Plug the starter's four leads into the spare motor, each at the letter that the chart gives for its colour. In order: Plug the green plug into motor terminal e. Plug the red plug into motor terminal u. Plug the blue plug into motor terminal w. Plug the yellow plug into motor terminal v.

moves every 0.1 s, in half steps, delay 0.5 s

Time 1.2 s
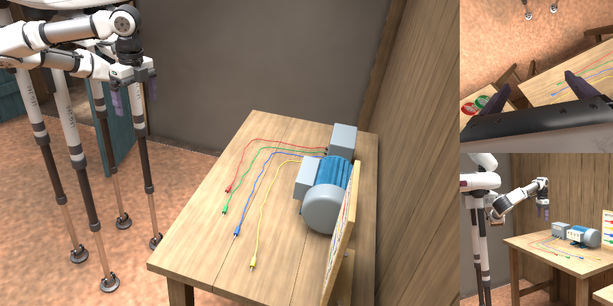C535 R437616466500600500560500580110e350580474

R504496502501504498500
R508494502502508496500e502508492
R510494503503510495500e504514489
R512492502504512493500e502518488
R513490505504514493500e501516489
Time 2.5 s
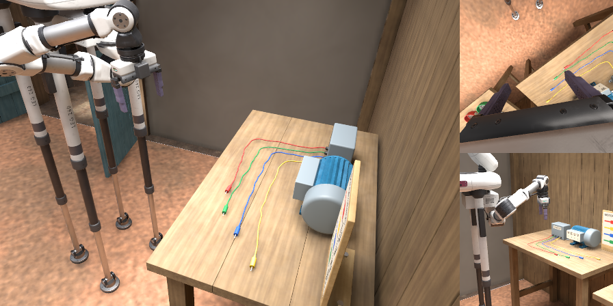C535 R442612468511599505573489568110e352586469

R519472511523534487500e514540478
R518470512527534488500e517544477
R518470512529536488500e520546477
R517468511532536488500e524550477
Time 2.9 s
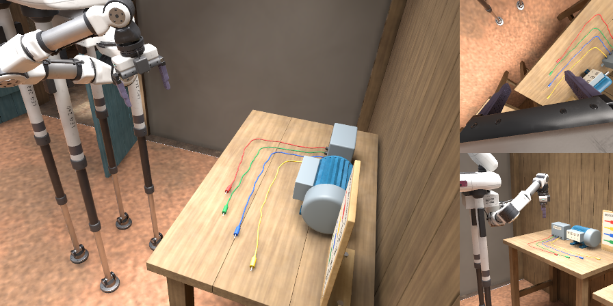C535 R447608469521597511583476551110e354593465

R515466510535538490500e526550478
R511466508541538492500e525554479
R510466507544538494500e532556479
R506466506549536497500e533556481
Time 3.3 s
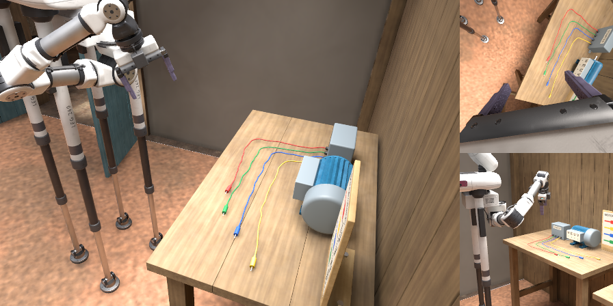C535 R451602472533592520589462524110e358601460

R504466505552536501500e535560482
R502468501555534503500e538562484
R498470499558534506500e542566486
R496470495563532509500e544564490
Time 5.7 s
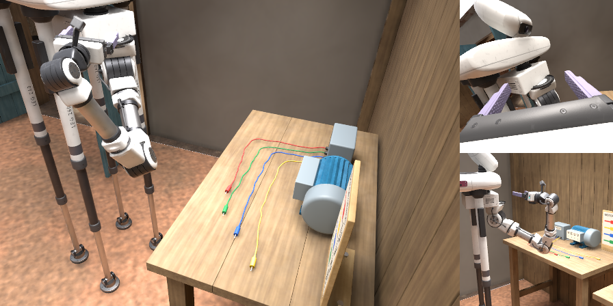C535 R404575488494485599600506507110e441662467

R475600420498422433500e586466572
R501598407499424443500e581470578
R525592395499426456500e569472578
R548584387497428469500e562476586
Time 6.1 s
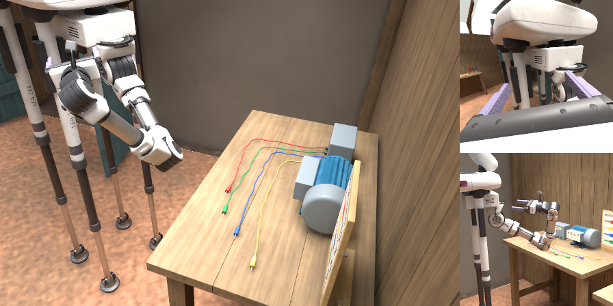C535 R388592484451497587584474547110e460661479

R568580387495432477500e554478589
R587580395491436479500e548480592
R602582405491440479500e541482593
R616582417492444477500e533482591
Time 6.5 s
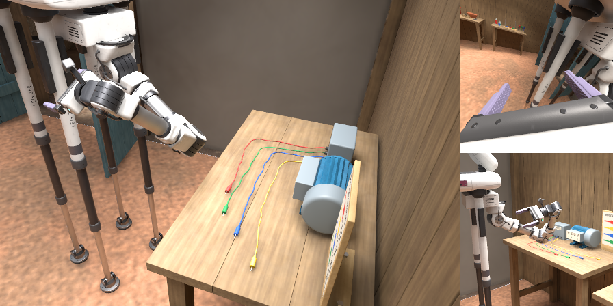C535 R385612467418527551532448579110e476655494

R626582432493448476500e526482590
R633582447494450474500e520484588
R636580463494454474500e515484586
R638576477496458475500e510486583
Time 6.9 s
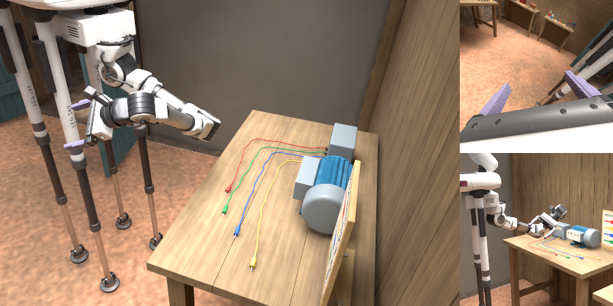C535 R400630445410542508484450585110e485652512

R637574490497460476500e504486580
R633570502498464474500e502486576
R630566512498468474500e498486570
R623560521499470477500e494492565
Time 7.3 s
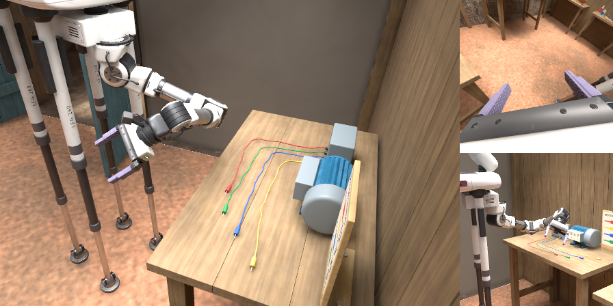C535 R427647432422556474446459574110e490649530

R614556528501472478500e492490564
R604552534503476479500e492488557
R595546538503480481500e491488554
R585542540502482483500
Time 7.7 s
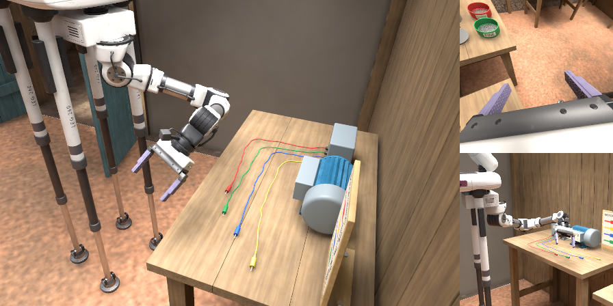C535 R455662431442568454422473557110e490646546

R577538539504482484500
R569532537503484486500
R559528534504488489500
R547522530503490490500
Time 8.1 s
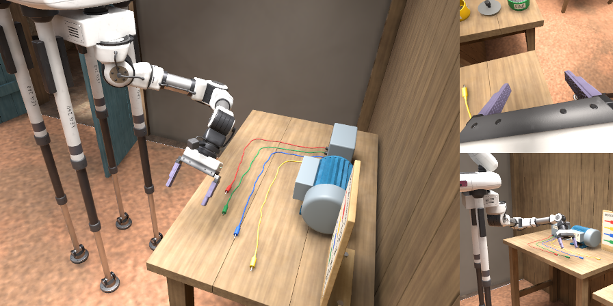C535 R478674437463575446410485541110e488644558

R538518525503492490500
R527514522502494492500
R519510515e498492512
R510504507501498498500
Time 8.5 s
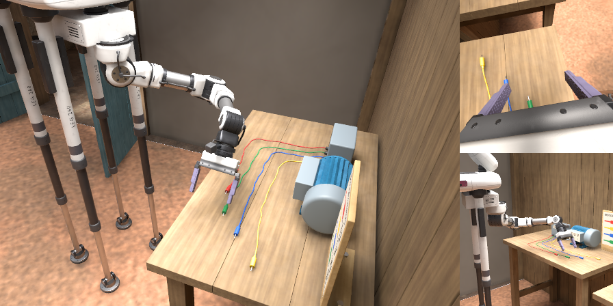C535 R494681445478580444405494530110e486644566

hold
R500500500
hold
hold
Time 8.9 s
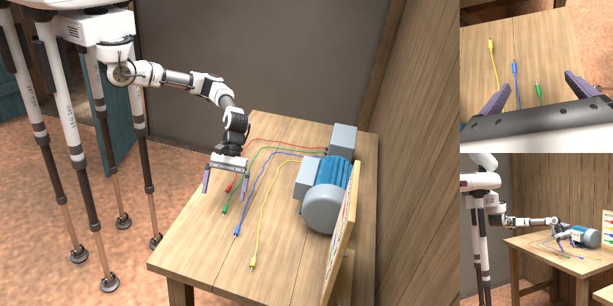C535 R501685450485582444403500525110e485643570

R501506503500500500460
R500514504500500500460
R502522505500500500460
R502526505
R502528505500498500460
R502526505500498500460
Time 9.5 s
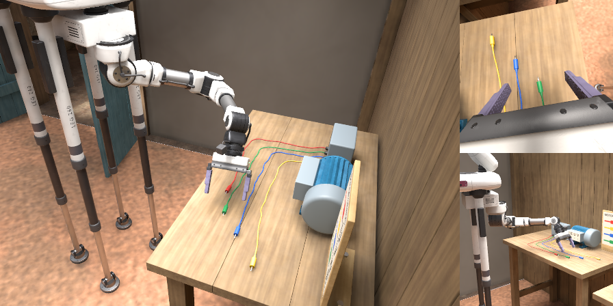C535 R502685451486582444403500524110e485643570

R501524503500500500466
R502520501
R500524500
R500528500
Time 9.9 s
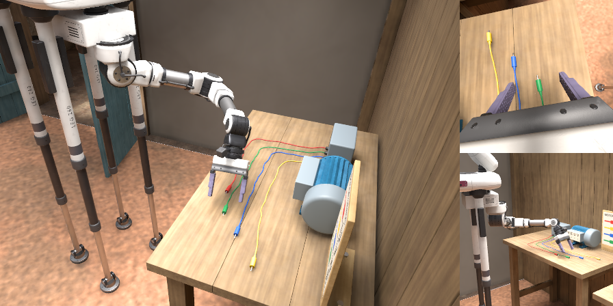C535 R502690452486582444403500524074e483645571

R500528500
R500524500
R500518500
R500512500
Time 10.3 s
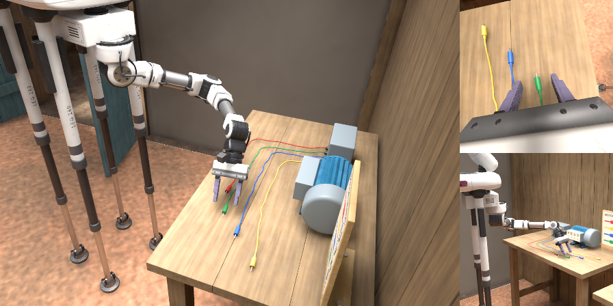C535 R502695453486582444403500524043e482647571

hold
hold
R500500500500498500464
hold
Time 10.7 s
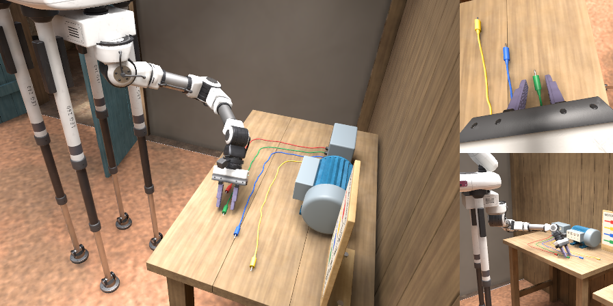C535 R502700453486582444403500524036e482650571

hold
hold
hold
hold
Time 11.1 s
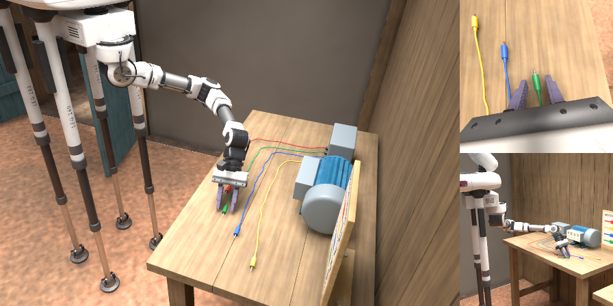C535 R502701453486582444403500524036e481650571

hold
hold
hold
hold
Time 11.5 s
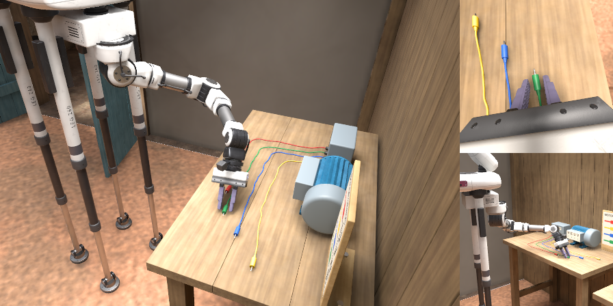C535 R502701453487582444403500523014e481650571

R504486500500484500500
R508472502500468500500
R514458508500462500500
R522454514498460499500
R533454523499460502500e492490523
R541456529499460502500
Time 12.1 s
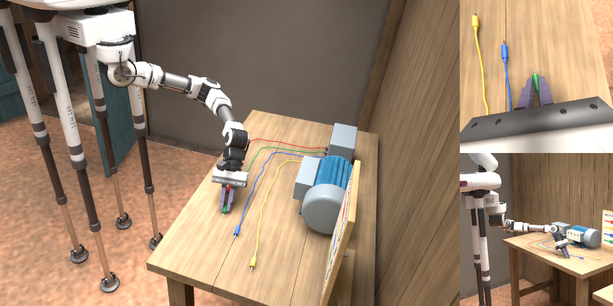C535 R502700453489582444402500519012e481650571

R550462534500460500500
R553468536500460500500
R557474538500460500500
R557480538500460500500
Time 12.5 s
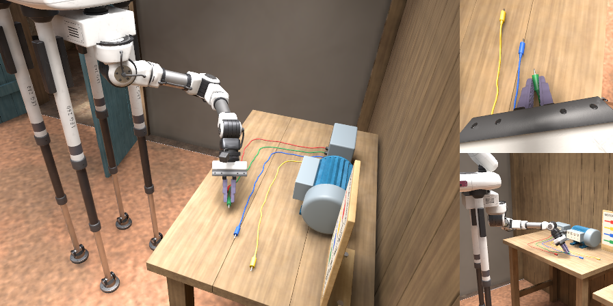C535 R507691455505582443400500491012e480647576

R559484539500460500500
R559488539500460500500
R561490538500460500500
R562492536500460500500
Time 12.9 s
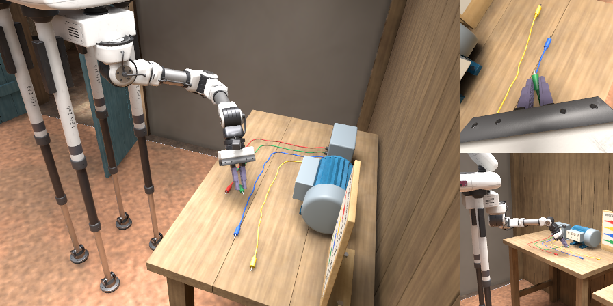C535 R518684463521582446407499463012e479644580

R563496534500460500500
R562498532502460501500
R561500526502460501500
R558502523500460500500
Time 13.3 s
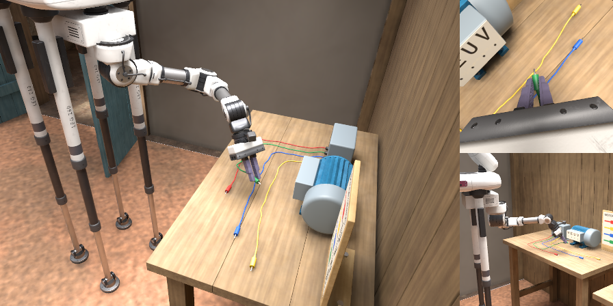C535 R530682471535582454422499438012e478643582

R550504516500460500500
R541504509501464498500
R529502502501476498500
R517502498
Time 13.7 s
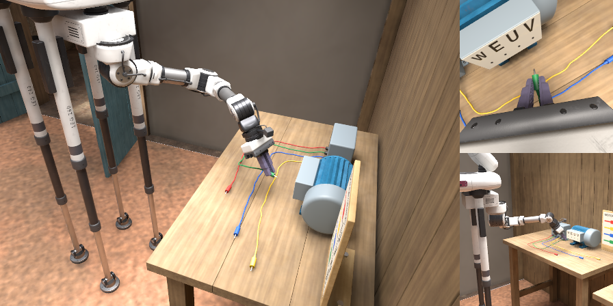C535 R543681478546582467442499418012e480643579

R508502498
hold
R500500500
hold
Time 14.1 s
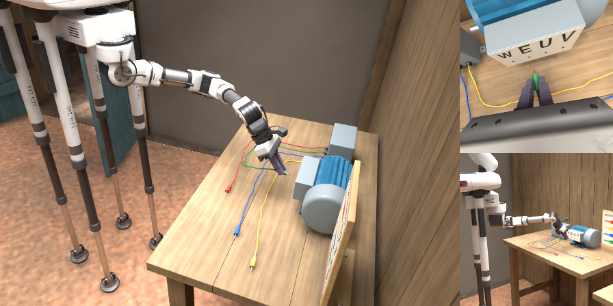C535 R552682480553582479464500407012e483643574

hold
R508498498
R515498494500498500500
R517498493
R515500494
R515500494
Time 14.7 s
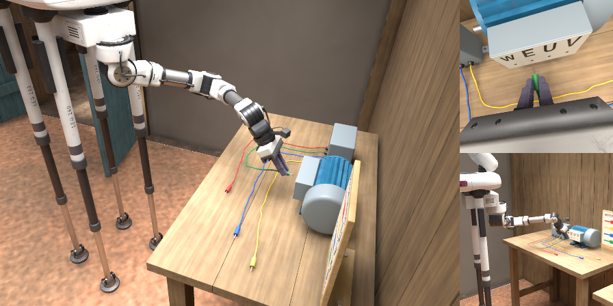C535 R553682480554582479465500407012e483643573

R515500494
R515500494
R514500496
R515500494
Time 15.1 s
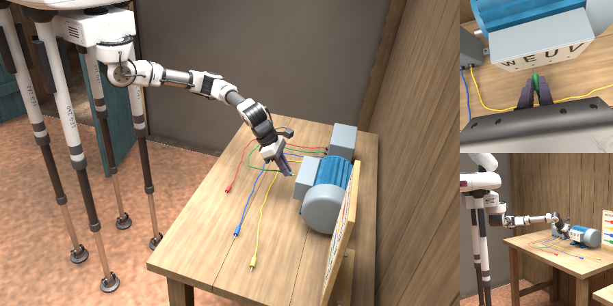C535 R556682479554582480465500406012e484643571

R520500493
R520500493
R523500492
R525500491
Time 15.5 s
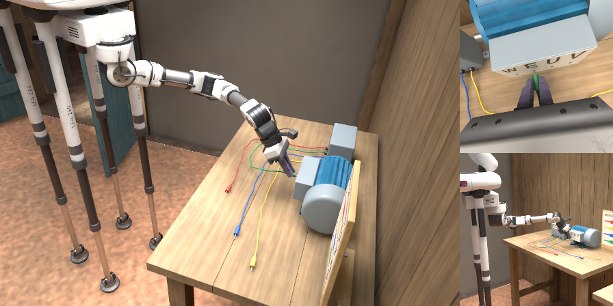C535 R558682478553582480465500406012e485642569

R520500493
hold
hold
R511500497
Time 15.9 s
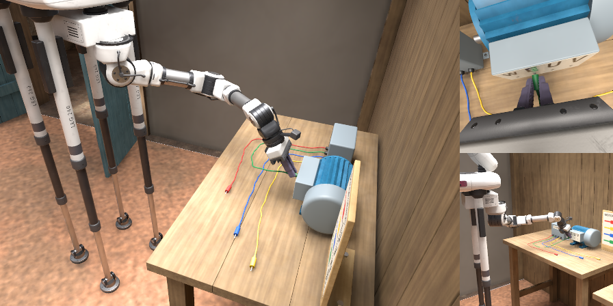C535 R560682477552583480465500406012e486641567

R505500498
R500500500
R497500501
hold
hold
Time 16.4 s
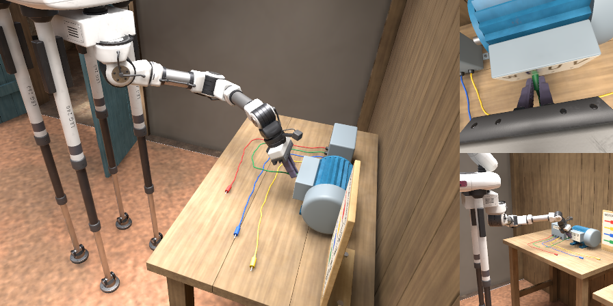C535 R560682477552583481465500406012e487641567

R497500501500500500512
hold
hold
hold
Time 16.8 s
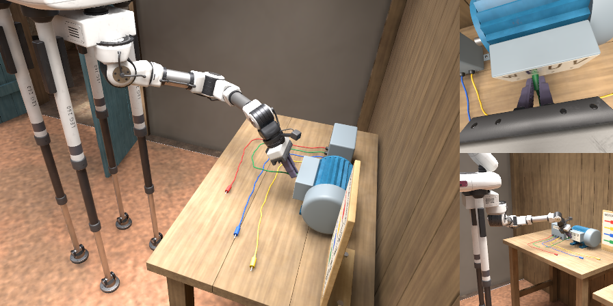C535 R560682477554582480465500406012e486642568

hold
hold
R496488500500518500500
R489474499500534500500
R481462501500540500500
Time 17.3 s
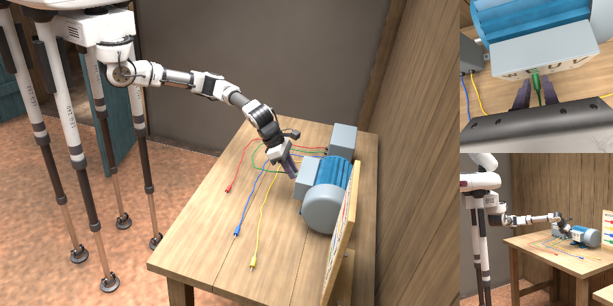C535 R560682477554582480465500406024e486642568

R473460499500540500500
R461464501500542500500
R446472503500542500512
R439482503500540500500
R436492501500540500500
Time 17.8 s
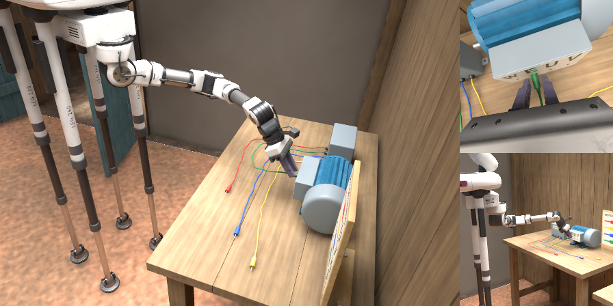C535 R558678477550582472452500412024e485640572

R434500500500542500500
R433506502502542501500
R435510503501540503500
R435514503499540502500
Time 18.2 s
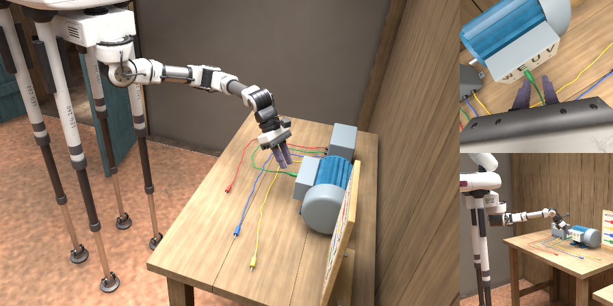C535 R549671477540582459428500430024e481638580

R436518501500542500500
R436520501500542500500
R437524502500540500500
R439528503500540500500
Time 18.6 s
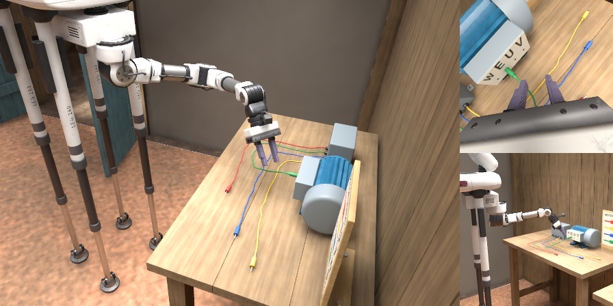C535 R536671477526582449411500454036e477639586

R442532502502542501500
R446536503502542501500e489526499
R454540505500540500500
R461542504499540502500
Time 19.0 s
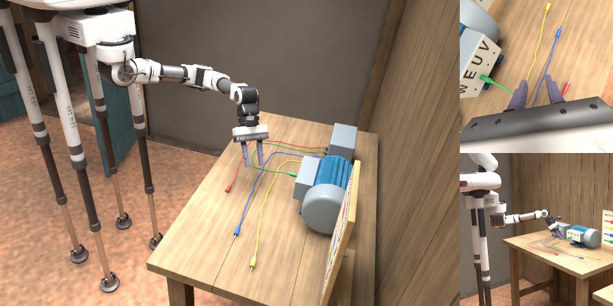C535 R522675478510582443402500482036e473643589

R473538504500540500500
R481532501500538500500
R491524500500526500500
R497516501
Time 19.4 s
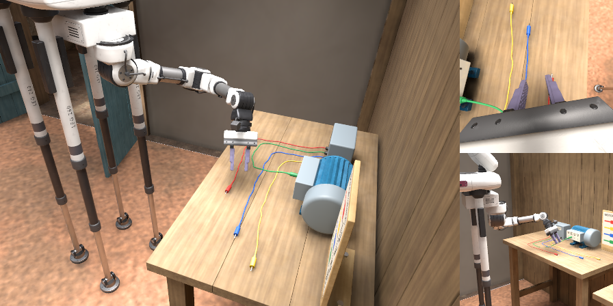C535 R510682478493582443401500512036e471648589

hold
hold
R500500500
hold
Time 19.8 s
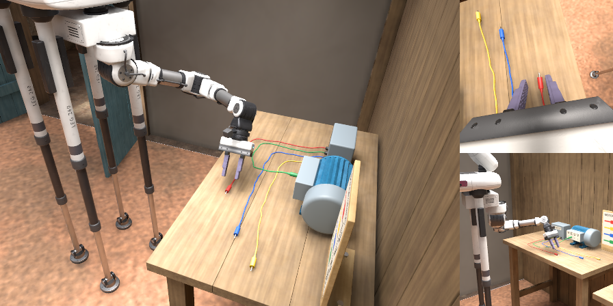C535 R505689479478582447408500538036e472650587

R500504500
R498516499500498500500
R498530499
R498540499500498500500
R498542499500498500500
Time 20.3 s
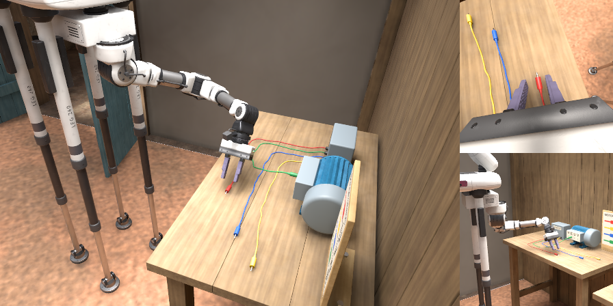C535 R505691479477582447408500540036e472650586

R500532500
R500520500
R500510500
hold
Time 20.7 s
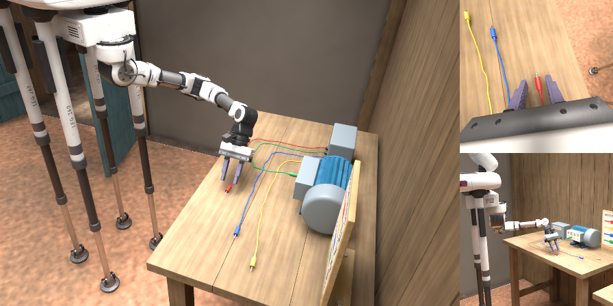C535 R505695479477582447408500539036e470653586

hold
R500500500500500500464
hold
hold
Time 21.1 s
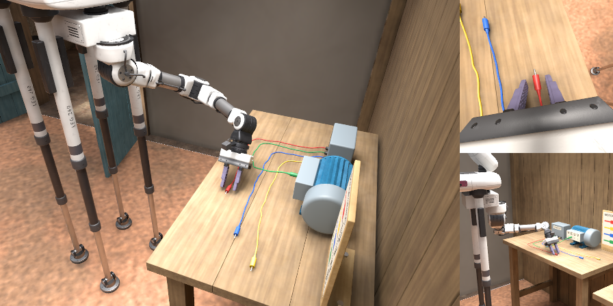C535 R504701479478582447408500539036e469655586

hold
hold
hold
hold
hold
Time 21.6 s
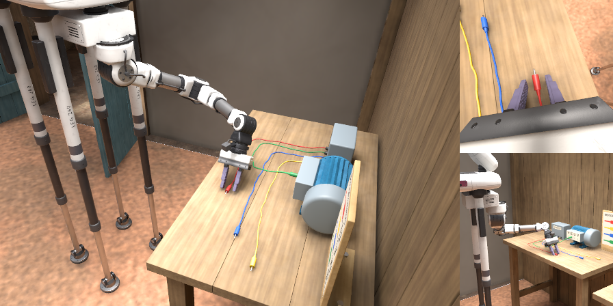C535 R504701479478582447408500539023e469655586

R503488499500482500500
R505474498500466500500
R511460497500460500500
R518454496500460500500e492492514
R525450496500460500500
R531450494500460500500
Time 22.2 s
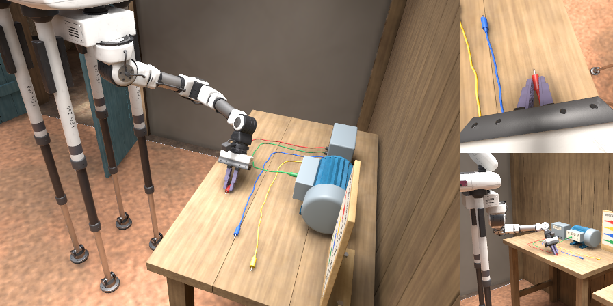C535 R504701479478582447407500538012e469655587

R536450492500460500500
R541454491500460500500
R547458489500460500500
R550462491500460500500
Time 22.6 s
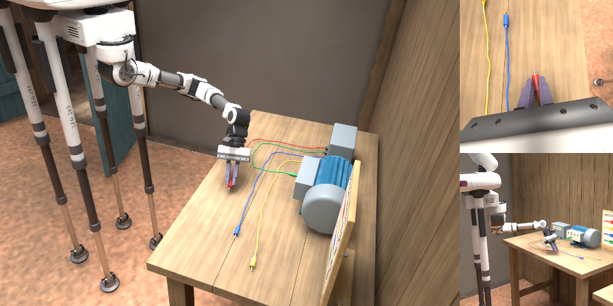C535 R507693478494582443400500510012e467653590

R553466490500458500500
R555470491498458499500
R556474489498460499500
R559478489500460500500
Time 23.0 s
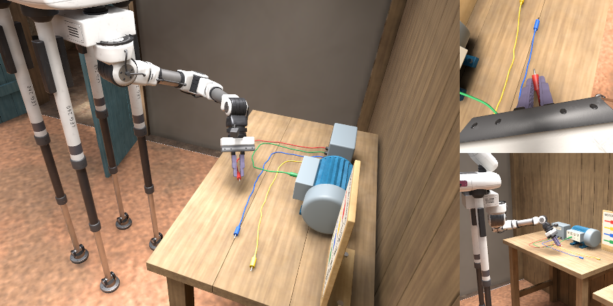C535 R515683476511582444402500481012e471648589

R559484489500460500500
R560488490501460498500
R560498490501460498500
R560508490500458500500
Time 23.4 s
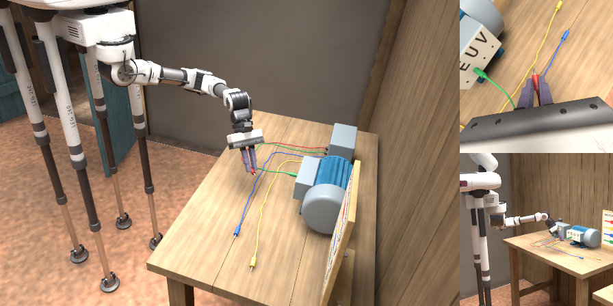C535 R527676475527582449412500453012e476645585

R552520492500458500500
R542528493500460500500
R530532496500460500500
R521530500498462499500
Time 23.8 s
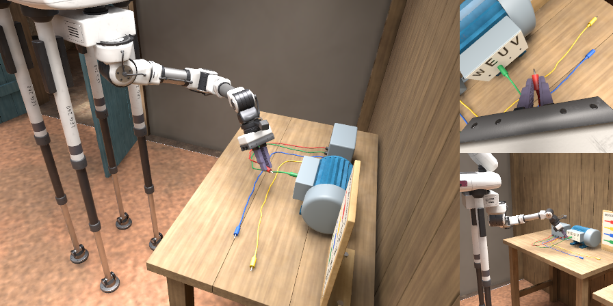C535 R539673472540582459429500430012e482642577

R512522500501476498500
R505514498501490498500
hold
R500502500
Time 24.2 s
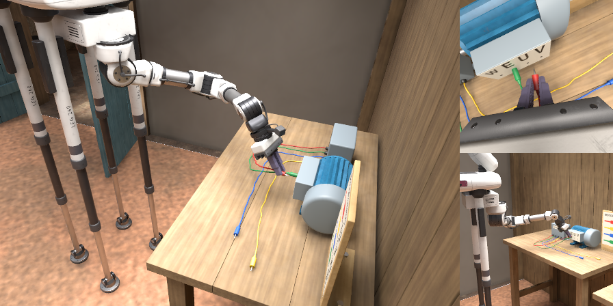C535 R549677471550582473452500412012e485643568

hold
hold
R505502498499502502500
R512502495
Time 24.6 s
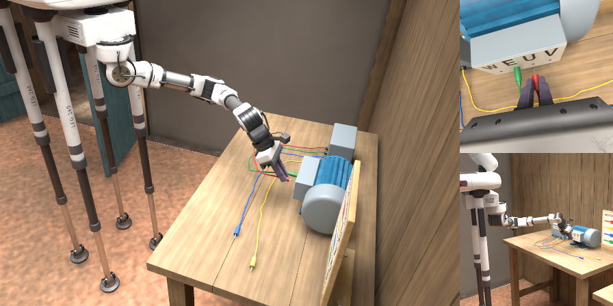C535 R551682471554582481466501406012e486645565

R515500494
R515500494
R515500494
R515500494
R515500494
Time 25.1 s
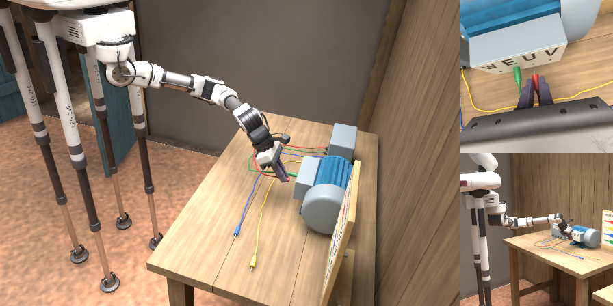C535 R552682470554582480465500406012e486645564

R515500494
R517500493
R520500493
R517500493
